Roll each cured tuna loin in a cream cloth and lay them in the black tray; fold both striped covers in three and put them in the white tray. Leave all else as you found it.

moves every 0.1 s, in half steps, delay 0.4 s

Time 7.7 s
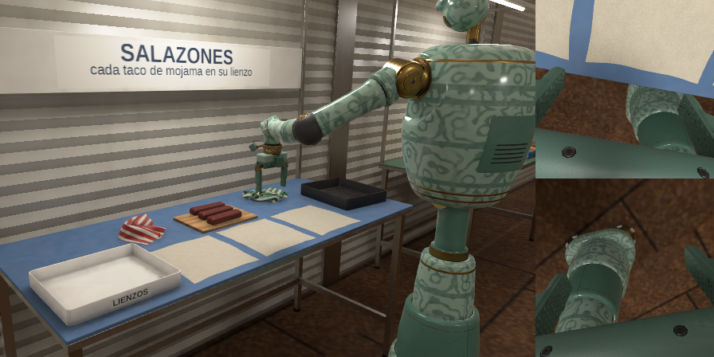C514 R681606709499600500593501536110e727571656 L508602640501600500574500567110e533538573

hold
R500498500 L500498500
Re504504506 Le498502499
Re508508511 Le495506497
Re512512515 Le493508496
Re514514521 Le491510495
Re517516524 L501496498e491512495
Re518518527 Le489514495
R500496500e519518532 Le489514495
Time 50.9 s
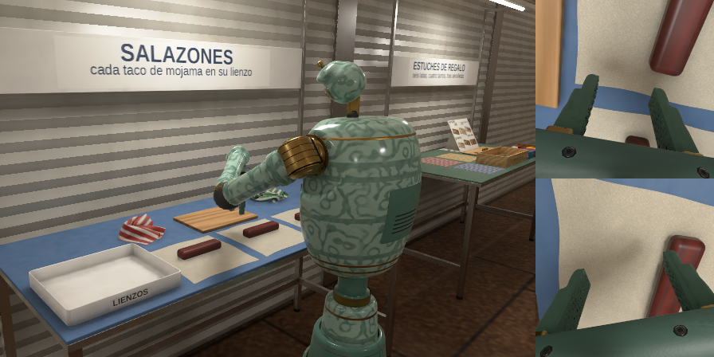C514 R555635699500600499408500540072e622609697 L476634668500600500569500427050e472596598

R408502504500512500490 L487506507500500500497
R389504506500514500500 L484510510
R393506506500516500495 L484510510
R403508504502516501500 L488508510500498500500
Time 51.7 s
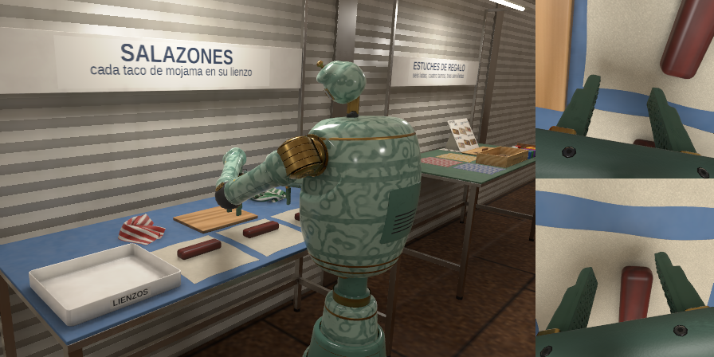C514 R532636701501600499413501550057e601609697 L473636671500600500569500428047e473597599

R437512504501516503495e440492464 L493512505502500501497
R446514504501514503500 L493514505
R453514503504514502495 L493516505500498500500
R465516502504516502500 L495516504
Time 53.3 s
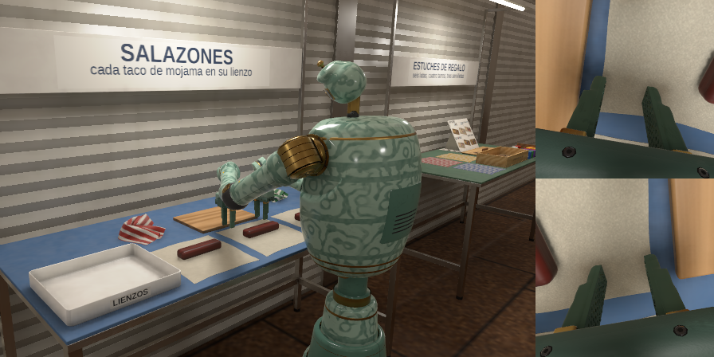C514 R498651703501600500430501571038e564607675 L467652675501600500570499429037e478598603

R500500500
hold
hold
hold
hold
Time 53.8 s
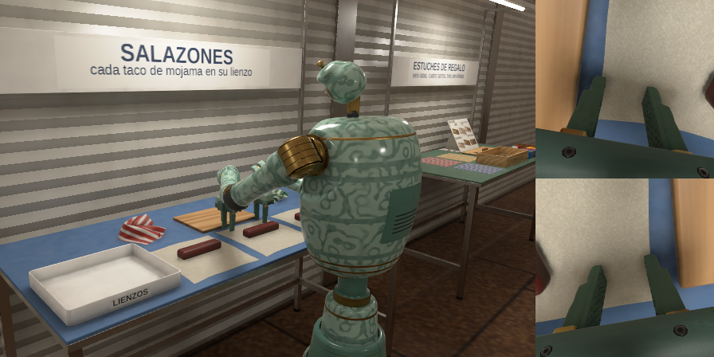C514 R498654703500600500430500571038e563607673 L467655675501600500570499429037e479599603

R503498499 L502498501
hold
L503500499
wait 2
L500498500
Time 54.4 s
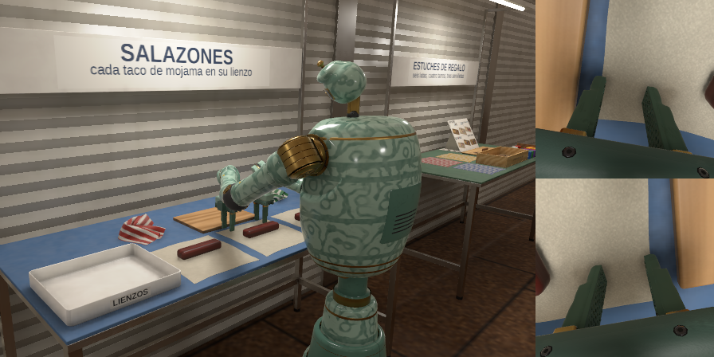C514 R498654703500600500430500571038e563607673 L467655675501600500570499429037e479599603

L500500500
R501506498 L500506500
R501508498 L501508498
hold
hold
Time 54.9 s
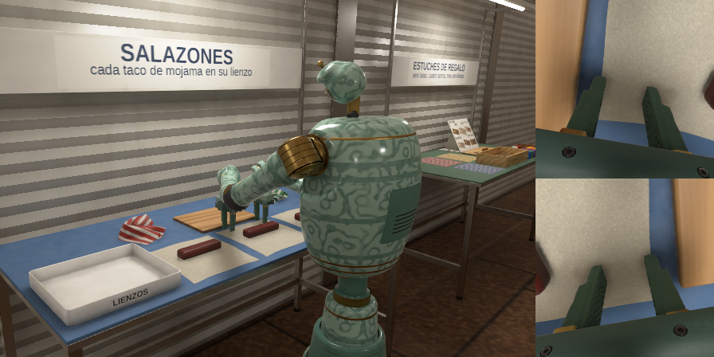C514 R498654703500600500430500571038e564607673 L467655675500600500570500429037e479599603

hold
R500500500 L500500500
R500502500 L500502500
hold
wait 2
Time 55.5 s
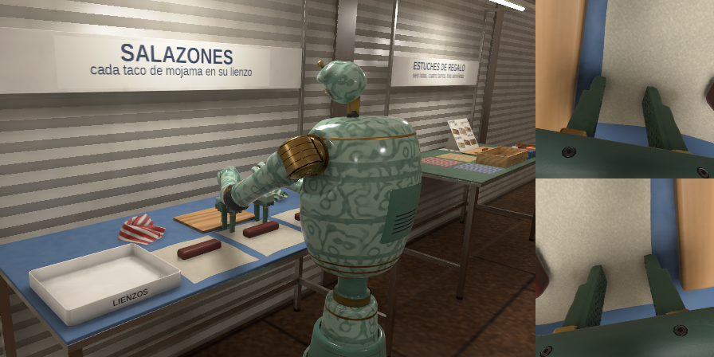C514 R498656703501600500430500571038e563607673 L467656675501600500570500429037e479599603

R500504500 L500502500
L500504500
hold
hold
R503504499
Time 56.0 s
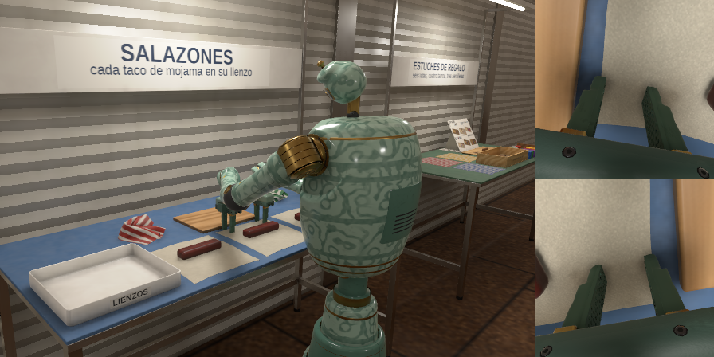C514 R498656703500600500430500571038e563607673 L467656675501600500570500429037e479599603

hold
hold
L501500498
L501502498
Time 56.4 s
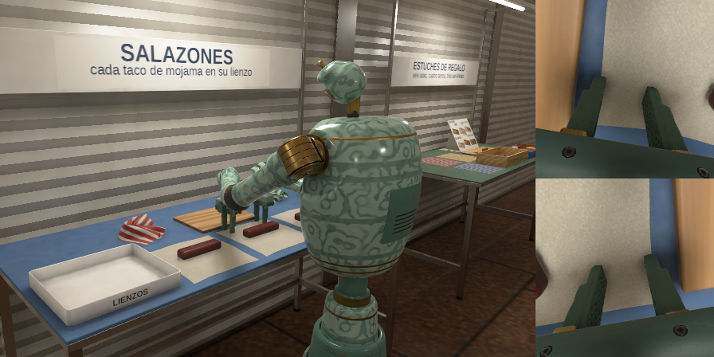C514 R498656703500600500430500571038e563607673 L467657675500600500570500429037e479599604

hold
L502502501
hold
hold
R504504497500502500494 L501502498500500500495
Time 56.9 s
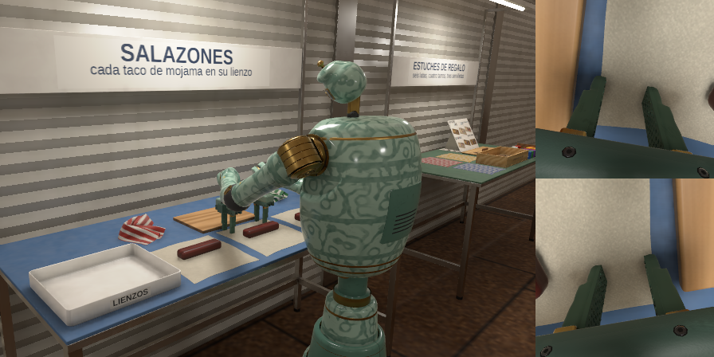C514 R498656703500600500430500571038e563608673 L467657675500600500570500429037e479600603

R505504496500500500490 L504502497500500500490
R505504496 L505502496
R505504496498500499493 L505502496500500500494
R506504496 L505502496
R506504496500500500494 L505502494500500500494
R506504496 L505502494
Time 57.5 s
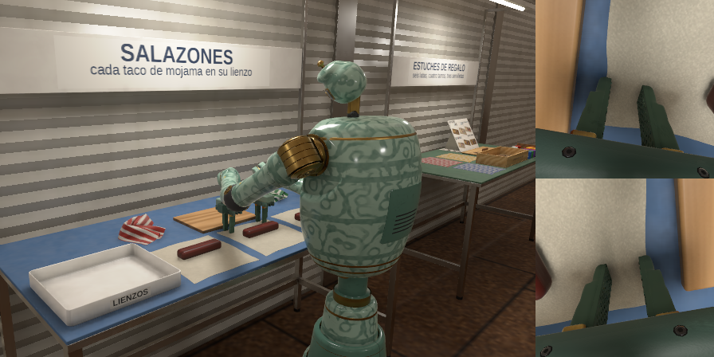C514 R498656703500600500430499571028e564608672 L468657675500600500570500429027e479600603

R505504496500500500495 L505502496500500500494
R505504494 L503502495
R505504494498500499497 L503502495500500500497
R506504496e506504505 L505502496
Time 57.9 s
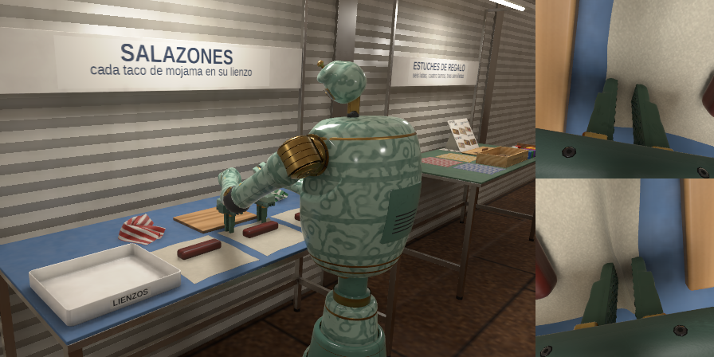C514 R499656702500600500430500571016e565609672 L468657674500600500570500429016e479601602

R506504496501500498495e506504505 L505502496498500499495
R506504496 L505502496
R505504496 L505502496
hold
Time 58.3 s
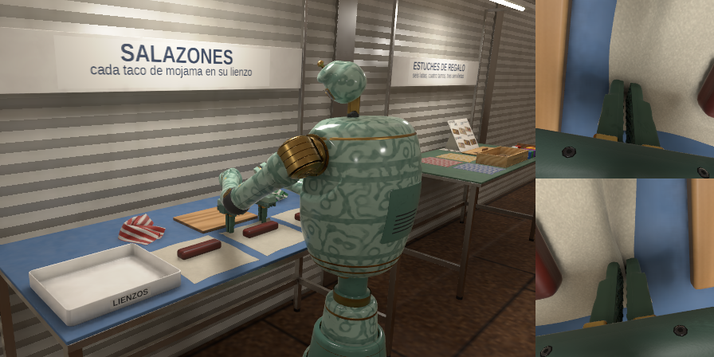C514 R500656701499600500430500571006e566610672 L469657673500600501570500429005e479602601

hold
L501502498
hold
L501502498500500500510
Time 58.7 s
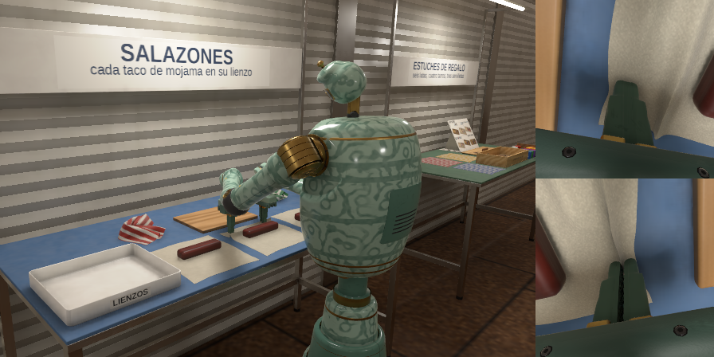C514 R500656701500600501430499571002e567611672 L470657672500600500570500429000e479602600

L499502502500500500509
L496502503500500500505
L495502504
L495502506500500500511
L493502505
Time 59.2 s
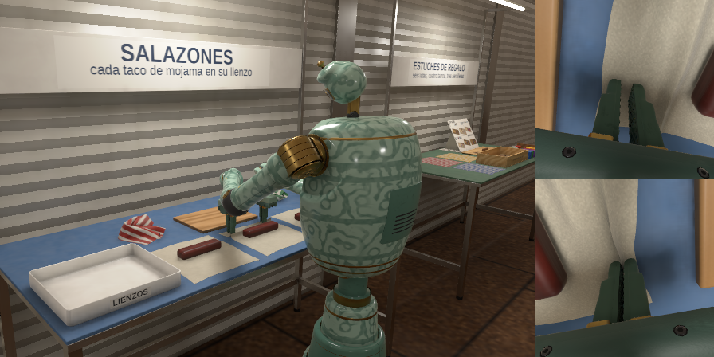C514 R501656701500600501430499571002e567611672 L470657672500600500570500429010e479602600

L493502505499500502508
L493502505
L495502506500500500509
L494504504
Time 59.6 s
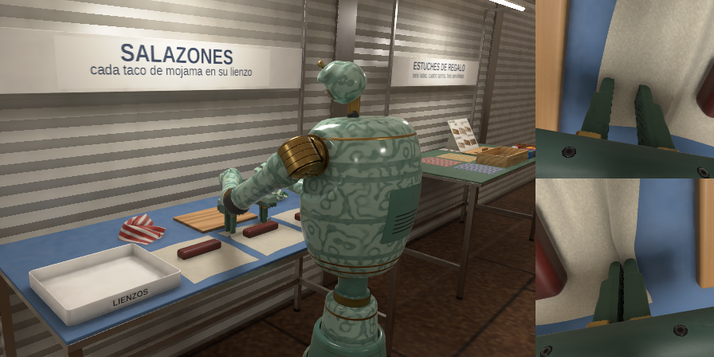C514 R501656700500600501430499571002e567611672 L469657673500600500570500429022e479601601

L495502504
L496502503
hold
hold
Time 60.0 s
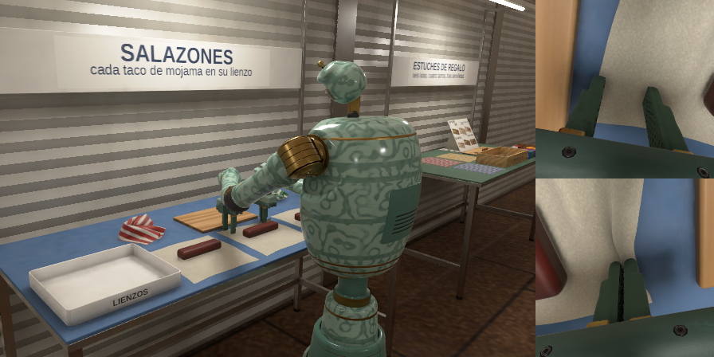C514 R501656700500600501430499571002e567611672 L468657674500600500570500429038e479600603

L498506499
L498508499501500503500
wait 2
L501510498500500500493
L502510496500500500490
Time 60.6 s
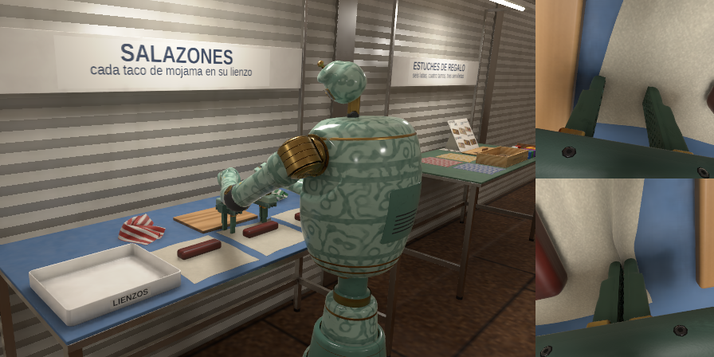C514 R501656700500600501430499571002e567611672 L467657675500600500570500429038e479600604

L503508495500500500495
L503508495500500500492
L503508495
L503508495499500502495
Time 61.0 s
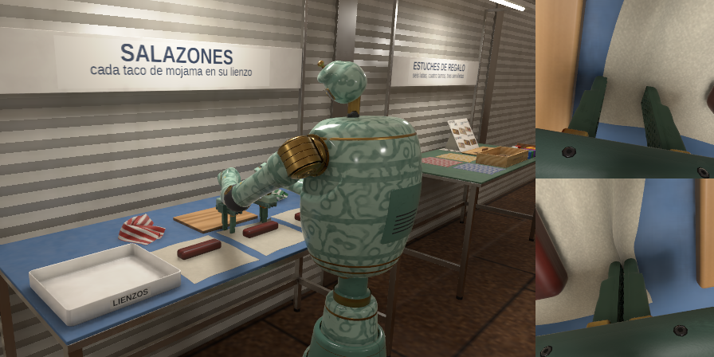C514 R501656700500600501430499571002e567611672 L468657675500600500570500429032e479600603

L505508494
L505508494500500500495
L505508494
L504508493500500500497
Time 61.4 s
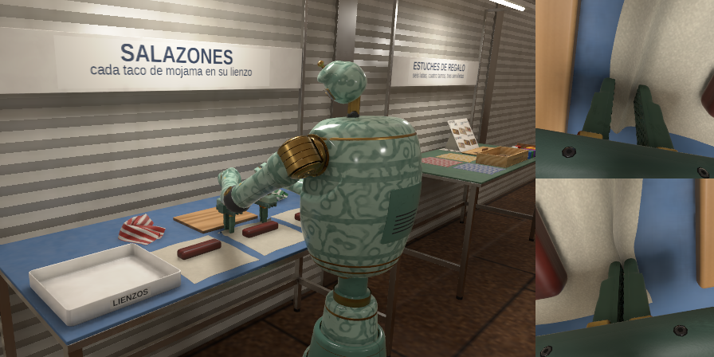C514 R501656700500600501430500571002e567611672 L468657674500600501570500429021e479601602

L504508493
L503508495498500499495
L504508493
L504508493
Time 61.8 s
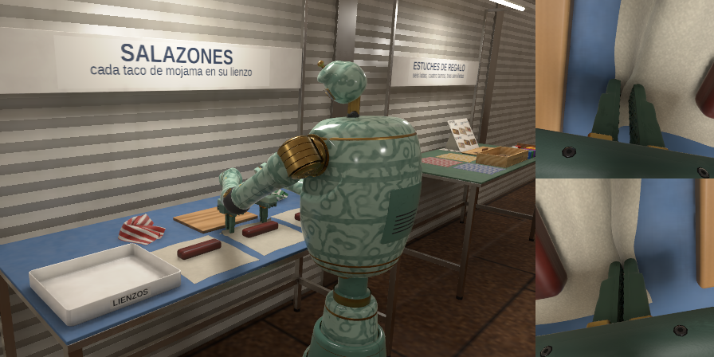C514 R501656700500600501430500571002e567611672 L469657673500600501570501429011e479602601

L503508495
hold
hold
R503492499503500504500 L504496497503500504500
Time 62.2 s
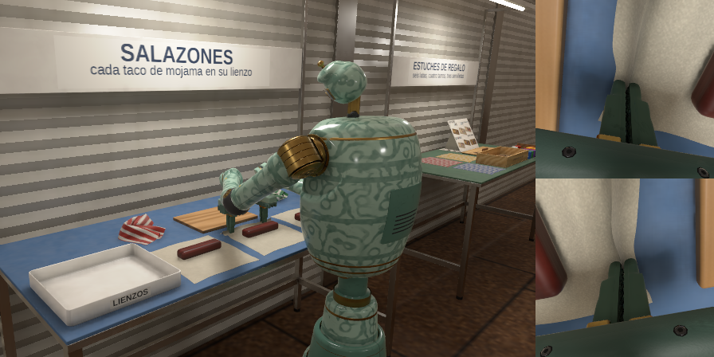C514 R501656700500600501430500571002e567611672 L470657673500600501570500428002e479602600

R503480499505500507500 L505484496505500507500
R505470496507500508500 L505472494507500508500
R505468494509500509500 L509466491509500509500
R509466491514500512500 L512466490513500514500
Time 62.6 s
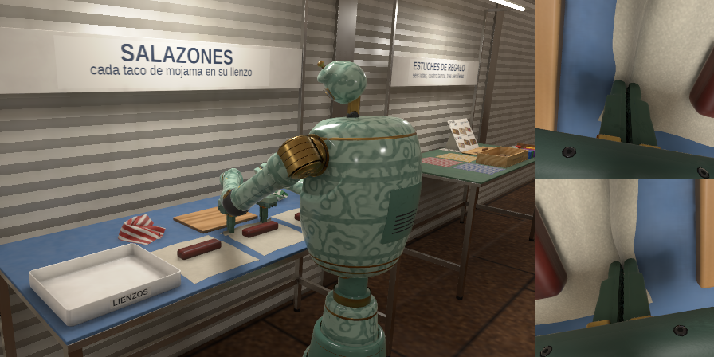C514 R501656700500600501430499571002e567611672 L470657672500600501570501429002e479602600

R511466488517500515500 L512466486516500517500
R515468483519500519500e543530491 L515468483518500518500
R518472482519500519500 L518472482519500519500
R519478481518500518500 L520478483518500518500
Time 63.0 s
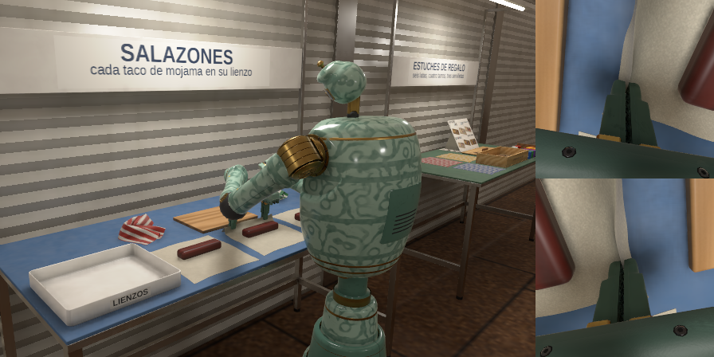C514 R502650700493599507430490571002e571614672 L471651671493599508570511429002e477604596

R516484481517500515500 L520484483517500515500
R515488483517500515500 L518490482517500515500
R517490484517500515500 L518490482517500515500
R518492482517500515500 L518492482516500517500
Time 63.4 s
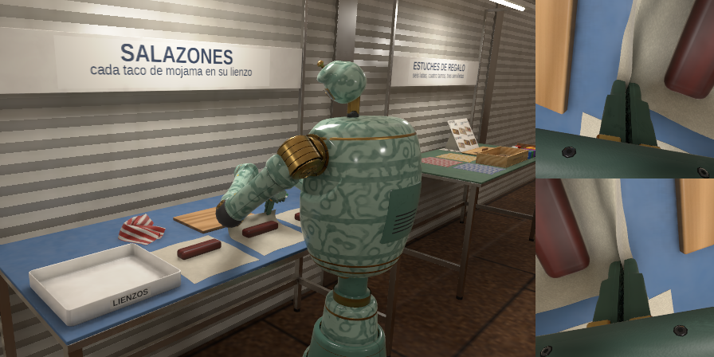C514 R505643696479595521433470568002e580621670 L475644667479595521567530432002e474608587

R517494484517500515500 L517494484514500516500
R514498485517500515500e544522466 L514498485514500516500
R512500486517498515500 L514502487515500514500
R512504486516500517500 L514504487517500515500
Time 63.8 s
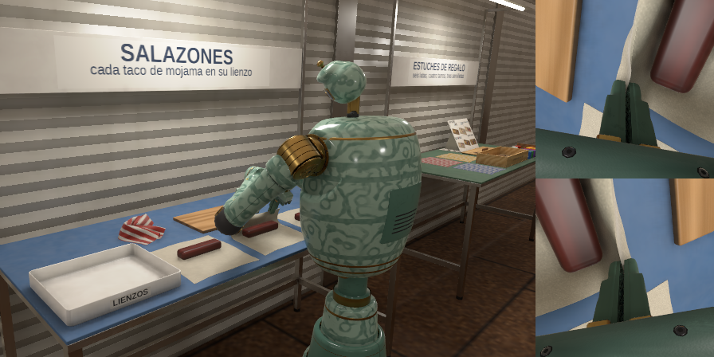C514 R509641693468589533438454564002e588626663 L478642664468589533563546437002e474611579

R514506487514500516500 L514506487514500516500
R514508487515500514500 L511508488514502516500
R511508488517500515500 L510510489515500514500
R510508489517500515500 L510510489517500515500
